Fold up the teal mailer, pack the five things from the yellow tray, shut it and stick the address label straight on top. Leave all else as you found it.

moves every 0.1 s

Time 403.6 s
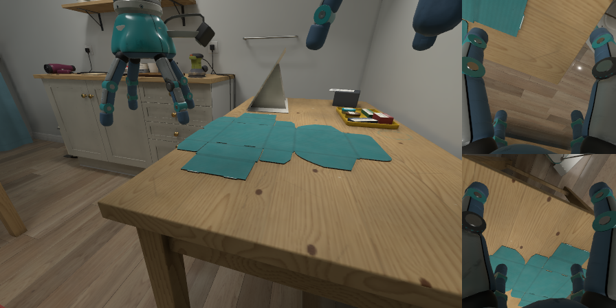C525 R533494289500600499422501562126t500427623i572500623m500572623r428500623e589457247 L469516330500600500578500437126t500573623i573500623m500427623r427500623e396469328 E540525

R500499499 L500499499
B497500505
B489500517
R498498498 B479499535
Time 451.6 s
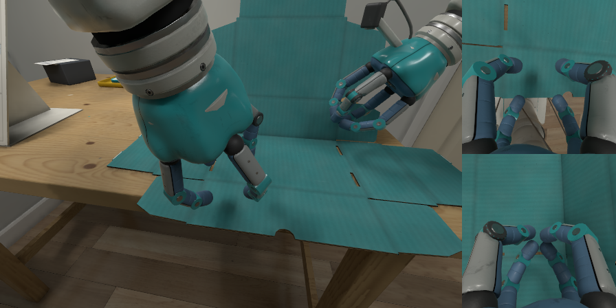C533 R541533326440579510567543560013t500485620i511500619m500511619r490500619e621491266 L499533292522591534571461559053t500533623i533500623m500466623r467500623e424481309 E509533

R473527505499501495500 L498514483504507518500
R490528501500501498500 L499524488502504511500
R499525499 L499526492501502505500
R500517500 L499522495
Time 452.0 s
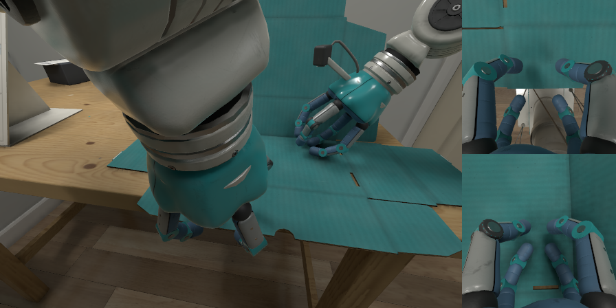C533 R534543327443582510569540560027t500478623i521500623m500518622r482500621e614495270 L498542287507593537581473552053t500533623i533500623m500467623r467500623e436484309 E509533

R500515498m500504502r496500502 L499512498500500500500
R500514498m500506503r493500503 L500504500
Rm500508504r491500504
Rm500510505r489500505
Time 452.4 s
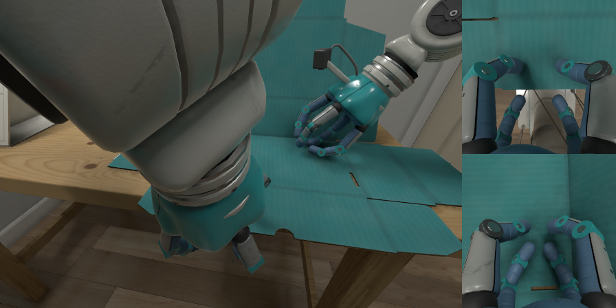C533 R534544328444582511570539560024t500478623i521500623m500516620r485500620e614495271 L498545286507593537581473552053t500533623i533500623m500467623r467500623e436486308 E509533

Rm500511505r487500505
Rm500512506r486500506
Rm500514506r485500506 L500499503
Rm500515507r483500507
Rm500516507r482500507
Rm500518507r480500507
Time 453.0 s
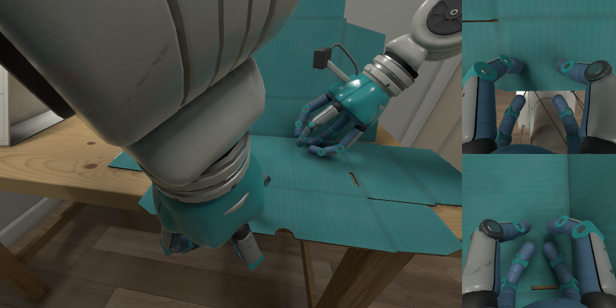C533 R534544328444582511570539560024t500478623i521500623m500516621r485500621e614495271 L498545287507593537581473552053t500533623i533500623m500467623r467500623e436486309 E509533

Rm500519507r479500507
Rm500520506r477500506
Rm500522507r476500507 L500502503502499500500
Rm500523507r474500507 L499506504506498499500
Rm500524507r473500507 L500507507509498498500
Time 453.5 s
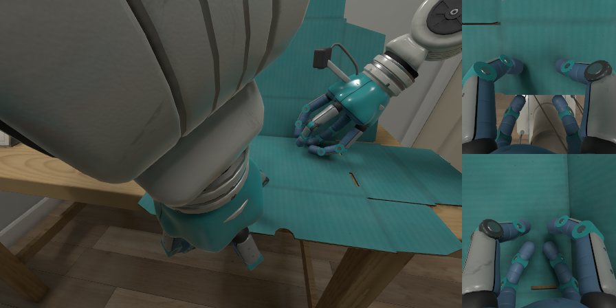C533 R534544328444582512570539560024t500478623i521500623m500516622r485500621e614495271 L498546288507590543580469552053t500533623i532500622m500467623r467500623e437487308 E509533

Rm500526506r471500506 L501505511511499498500e509497500
Rm500527506r470500506 L502499513509500498500i502500501e510485502
Rm500528506r469500506 L502490510504500499500e505479504
Rm500529506r468500506 L502482507499500500500e499479504
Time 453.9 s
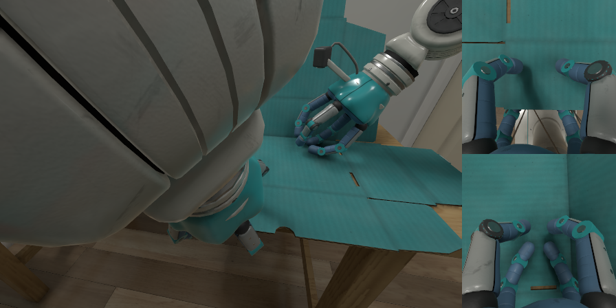C533 R534544328444582511570539560025t500478623i521500623m500517622r484500621e614495271 L498544292508585552579463549053t500533623i532500623m500467623r467500623e440482309 E509533

Rm500530506r467500506 L502478507496500501500
Rm500531506r466500506 L503477510494500501500
Rm500531505r465500505 L504478512491500501500m500502500
Rm500532505r464500505 L506480516489500502500r502500500
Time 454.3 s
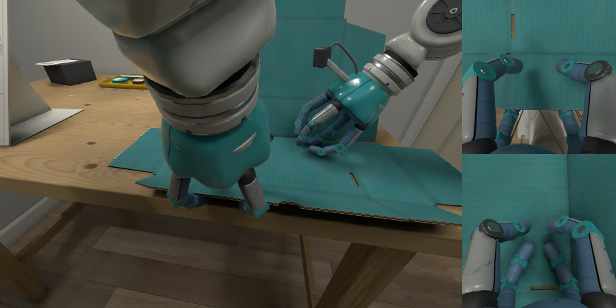C533 R534543328444582511569539560026t500478623i521500623m500518622r482500622e614495271 L499536295506590542580470552054t500533623i533500623m500465623r466500623e436474310 E509533

Rm500533505r464500505 L507482521486500502500m500503500
Rm500533505r463500505 L508484525484500502500m500504500r503500500
L509488527484499502500
Rm500533504r463500504 L509492528485499502500m500505499
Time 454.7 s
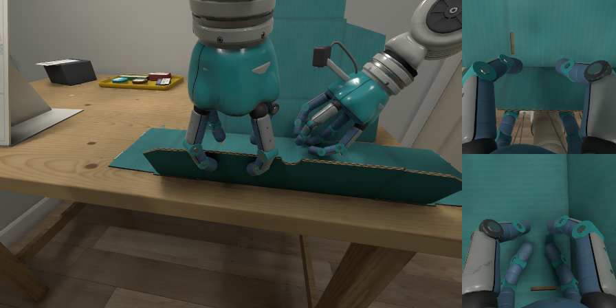C533 R534543328444582511569539560028t500478623i521500623m500520622r481500622e614495271 L502531304502598522580485558054t500533623i533500623m500465624r466500624e431470311 E509533

Rm500533504r462500504 L508497529486500501500m500505499r504500499
Rm500534504 L507500528488500501500
L506502525491500501500m500505499
L505504521493500501500r503500500
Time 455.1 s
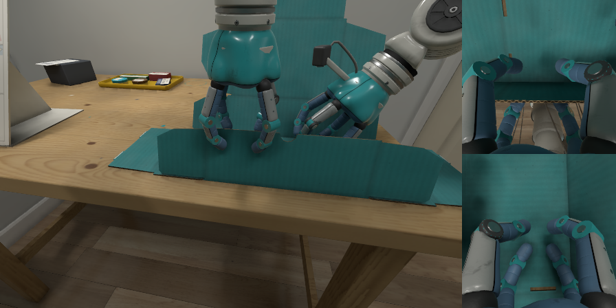C533 R534543328443582512569540560029t500478623i521500623m500521622r480500622e614495271 L504531314501600506581496559052t500533623i533500623m500467623r467500623e431471311 E509533

Rm500533504 L503505518494500500500
R502517496 L502504513496500500500
Rm500534504r463500504 Lr504500499
L501501504m500504499
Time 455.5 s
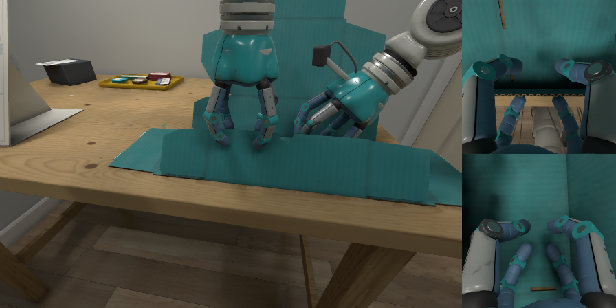C533 R534543328443582512569540560030t500478623i521500623m500521622r480500622e614495271 L504533317500600501581499559052t500533623i533500623m500467623r467500624e432473311 E509533

hold
hold
Rr462500504
L500499498501499500500
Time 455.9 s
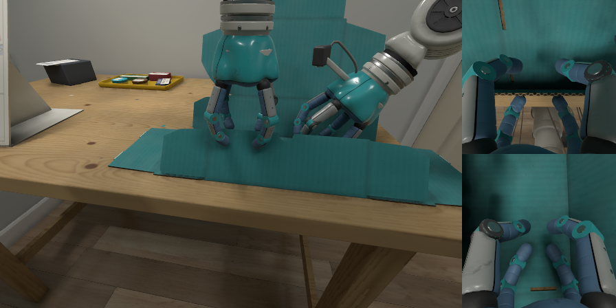C533 R534543328443582512569540560030t500478623i521500623m500521622r480500622e614495271 L504533317500600501581499559052t500533623i533500623m500468623r467500623e432473311 E509533

Rm500533504 L499496493503499500500
Rm500533505 L498495486506500499500
L497495480509500499500m500502499
L496496477510500499500
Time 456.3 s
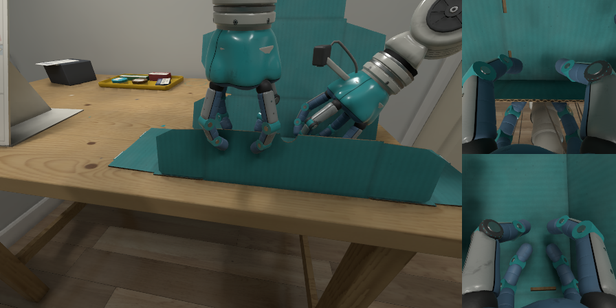C533 R534543328443582512569540560030t500478623i521500623m500521623r480500622e614495271 L503531310502599511580492559049t500533623i533500623m500470622r469500623e431471311 E509533

L495499477511500498500m500500499r501500500
L494502479512500498500m500499500
L495503481513500498500m500498501r499500500
L497504483513500498500m500498501r498500500
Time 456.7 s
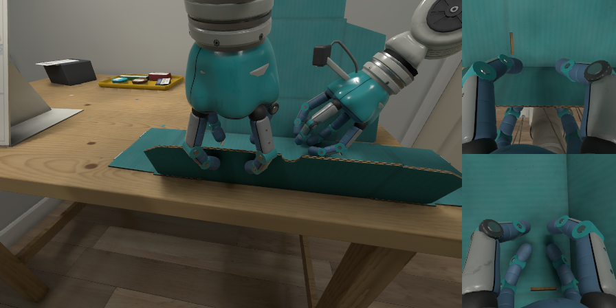C533 R534543328443582512569540560030t500478623i521500623m500521623r480500622e614495271 L501531301505596529580479556050t500533623i533500623m500469622r469500623e431470311 E509533

L500506485512500498500m500498501
L503508488511500499500
L505511491511500499500
Rr462500503 L505510493509500499500e517504499
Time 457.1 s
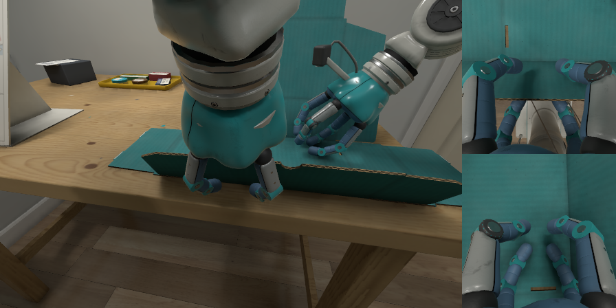C533 R534543328443582512569540560030t500478623i521500623m500521623r480500622e614495271 L502535296507589545579468552052t500533623i533500623m500468623r468500623e438472310 E509533

L502505497504500499500
hold
hold
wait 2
Rm500532504 L501501501
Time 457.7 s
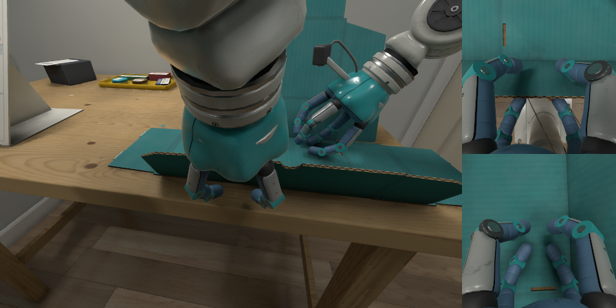C533 R534543328443582512569540560030t500478623i521500623m500521623r479500622e614495271 L502536296507588547579466551052t500533623i533500623m500468623r468500623e440472310 E509533

hold
hold
hold
L501497505t500496500i496500500m500505500r504500500
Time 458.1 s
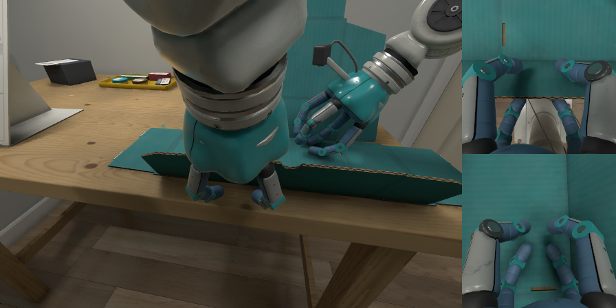C533 R534543328443582512569540560030t500478623i521500623m500521623r479500622e614495271 L503536296507588547579466551051t500533623i533500623m500468623r468500623e440472310 E509533

L502496508
L502497506t500496500i496500500m500505500r504500500
Lt500496500i496500500m500505500r504500500
Lt500496500i496500500m500505500r504500500
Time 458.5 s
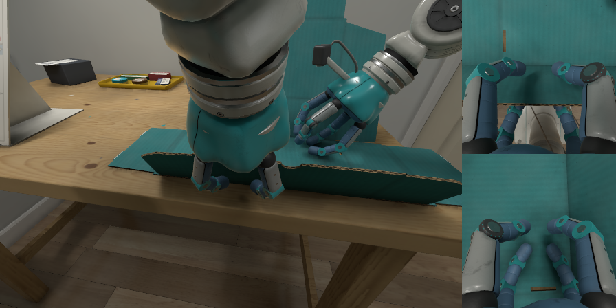C533 R534543328443582512569540560030t500478623i521500623m500521623r479500622e614495271 L503535298507588546579466551040t500527623i528500623m500474623r473500623e439472310 E509533

L500499501t500496500i496500500m500505500r504500500
Lt500496500i496500500m500505500r504500500
Lt500496500i496500500m500505500r504500500
Lt500496500i496500500m500505500r504500500
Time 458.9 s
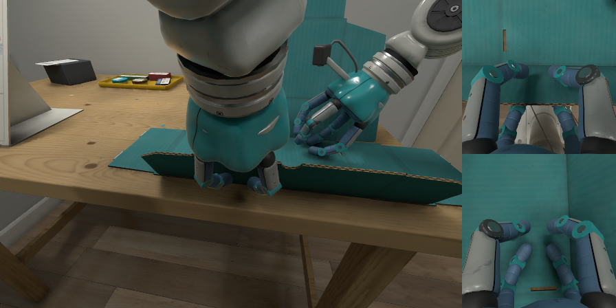C533 R534543328443582512569540560030t500478623i521500623m500521623r479500622e614495271 L503535298507588547579466551029t500522623i523500623m500480623r477500623e439471310 E509533

Lt500496500i496500500m500505500r504500500
Lt500496500i496500500m500505500r504500500
Lt500496500i496500500m500505500r504500500
Lt500496500i496500500m500505500r504500500
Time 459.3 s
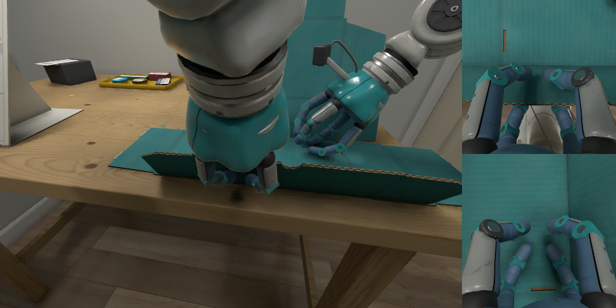C533 R534543328443582512569540560030t500478623i521500623m500521623r479500622e614495271 L503535298507588547579466551019t500517623i519500623m500485623r482500623e439471310 E509533

Lt500496500i495500500m500506500r504500500
Lt500496500i495500500m500506499r505500500
Lt500496500i495500500m500506499r505500500
Lt500496500i495500500m500501499r505500500
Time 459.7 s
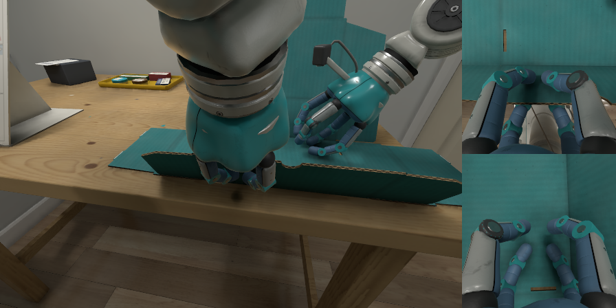C533 R534543328443582512569540560030t500478623i521500623m500521623r479500622e614495271 L503535298507588547579466551009t500513623i514500623m500490624r487500623e439471310 E509533

Lt500496500i495500500r505500500
Lt500496500i495500500r505500500
Rm500531505r463500504 Lt500495500i495500500r505500500
Lt500501500i494500500r501500500
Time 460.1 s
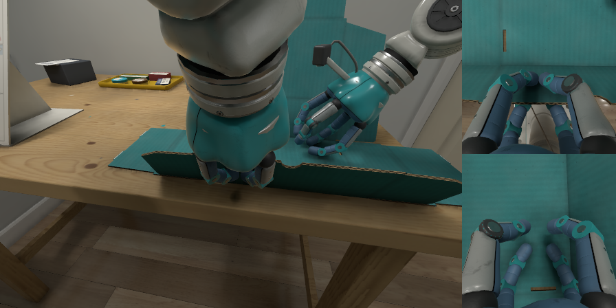C533 R534543328443582512569540560030t500478623i521500623m500521623r479500622e614495271 L503535298507588547579466551007t500509624i510500624m500489623r490500624e439471310 E509533

Lt500490494i485500490m500515491r516500490
L501500502499500501500t500480486i472500477m500529479r530500477
L501499506492500502500t500473478i464500463m500536467r537500463
L502497510484500503500i466500466m500534469r536500465
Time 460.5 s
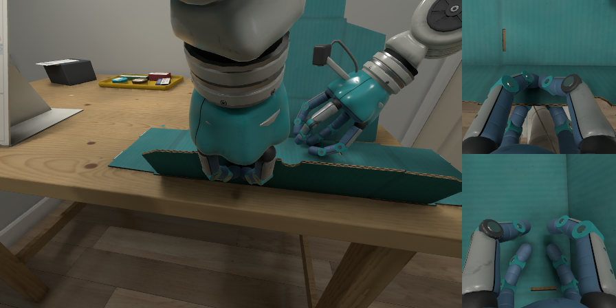C533 R534543328443582512569540560030t500478623i521500623m500521623r479500622e614495271 L503535299506592540580472553001t500506622i507500622m500492621r492500622e438471310 E509533

L502496515476500504500t500476481r535500466
R502516496 L503496517472500504500
R501505498498499499500 L503498516476500503500m500533470
R503494498498498500500 L502500512482500502500
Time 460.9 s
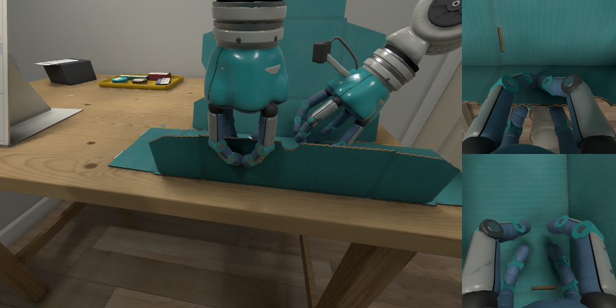C533 R534541328444582511569540561037t500478623i521500623m500529626r471500625e614494271 L504534303501600506581496559001t500506621i507500622m500492621r492500622e433471310 E509533

R515485497499498503500r468500502 L501506508490500501500
R529481493500499506500m500517500r478500500 L500511504
R542482491501499510500m500495499r493500499 L500512501
R551486491502499513500m500477497r523500498
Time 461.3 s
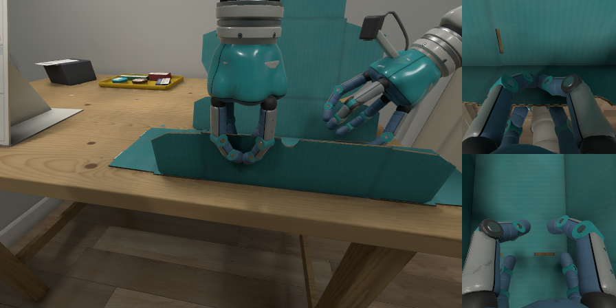C533 R547534325435575510563546562053t500478623i521500623m500545627r447500627e623493264 L504534304500600500581500559001t500506621i507500622m500492621r492500622e432473311 E509533

R556493497502500514500m500475496r530500497
R556497504503500515500m500482496r526500496
R554502512503500516500m500491497r514500497
R552505519502500516500m500496499r507500499
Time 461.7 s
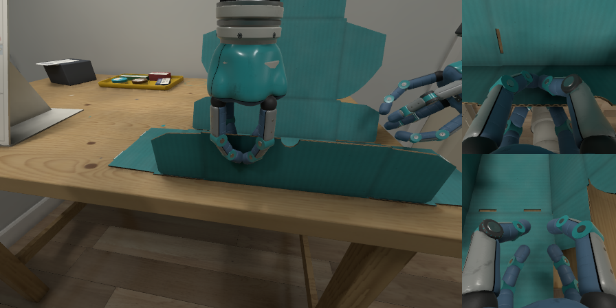C533 R570533328420559513552557563032t500478623i521500623m500523623r476500623e631497252 L504534304500600500581500559001t500506621i507500622m500492621r492500622e432473311 E509533

R543508530502501512500
R531510540502504507500
R518512546501506503500
R507514545500507501500
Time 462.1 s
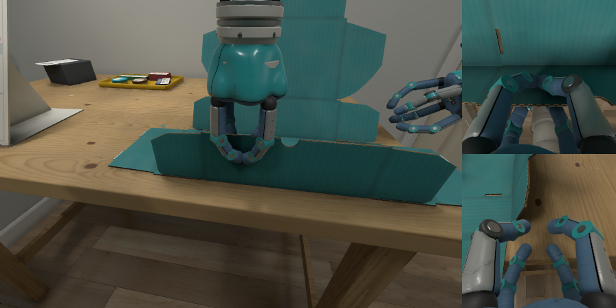C533 R582537345415549519550561562030t500478623i521500623m500522623r478500623e621500262 L504534304500600500581500559001t500506621i507500622m500492621r492500622e432473310 E509533

R490514535499505500500
R475512522
R470505507500499499500
R472500492500496499500
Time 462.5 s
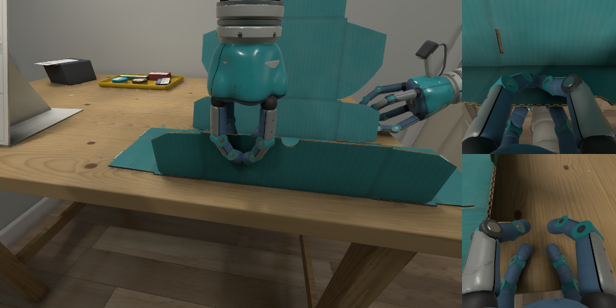C533 R572541352415550520550561561030t500478623i521500623m500522623r479500623e610500271 L504534304500600500581500559001t500506621i507500622m500492621r492500622e432473310 E509533

R480496475500494499500
R485494463500495499500
R485493458500496498500
R480494460499497496500
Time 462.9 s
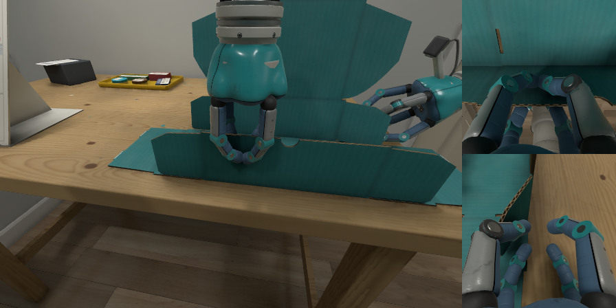C533 R564539336416552514548560564030t500479623i521500623m500522623r479500623e621504260 L504534304500600500581500559001t500506621i507500622m500492621r492500622e432473311 E509533

R473494466499498493500t500500501
R466495473499499492500
R459498484499500494500t500498501
R455500494499500496500t500497501
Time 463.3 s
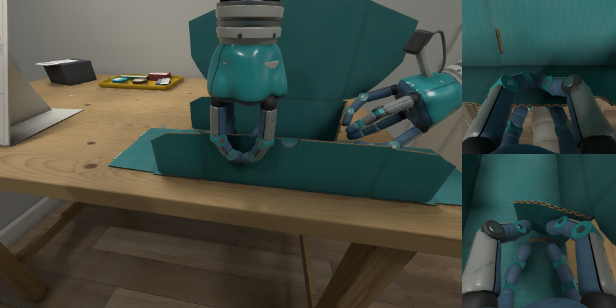C533 R549538326421560513553556563030t500479623i520500623m500522623r479500623e626502255 L504534304500600500581500559001t500506621i507500622m500492621r493500622e432473311 E509533

R454502504
R456503509500500501500
R462503511500500502500i502500501
R471502510500500503500
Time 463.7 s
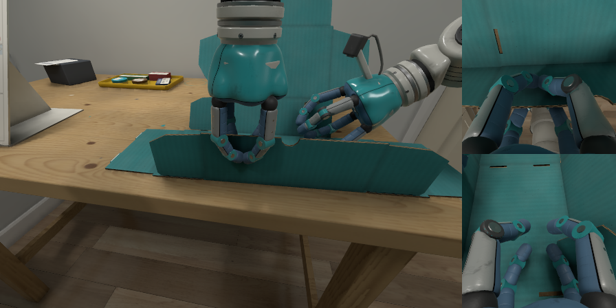C533 R532539329421560512553556564030t500478623i522500623m500522623r479500623e618504263 L504534304500600500581500559001t500506621i507500622m500492621r493500622e432473310 E509533

R484501506
R495501502
hold
hold
hold
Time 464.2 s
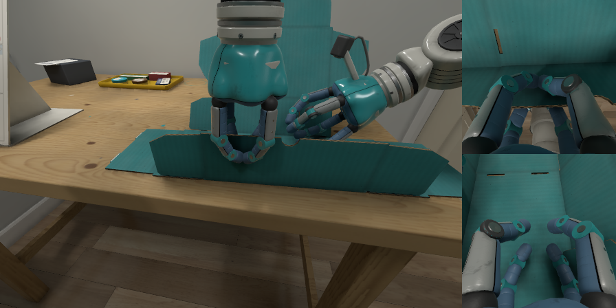C533 R529539329420559513552557564030t500478623i522500624m500522623r479500623e615505265 L504534304500600500581500559001t500506621i507500622m500492621r493500622e432473310 E509533

R514496500500498499500 L499510501
R528492499500497497500 L499508501
R539491498500497497500
R542492496499497498500
